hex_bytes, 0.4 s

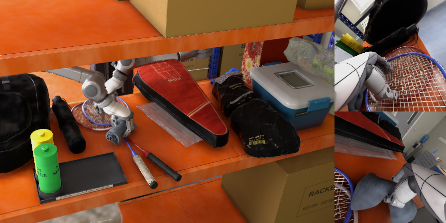R -122 1025 1389, 5 100 -2, 98 -5 -18, 11, tips 15 28 135, 26 55 136, 8 56 138, -11 53 131. L -218 1033 1572, 0 100 -1, 71 1 70, 62, tips 12 -12 134, 25 -90 135, 7 -90 135, -11 -91 132. Base. Camera 1064, 3 55 83, 100 -5 0

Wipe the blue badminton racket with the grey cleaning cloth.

6AD8E17FD7A77E6902FFF8008008008008008008008008008008008008008008008008008006138008008008008008007F47FB801800800800800800800
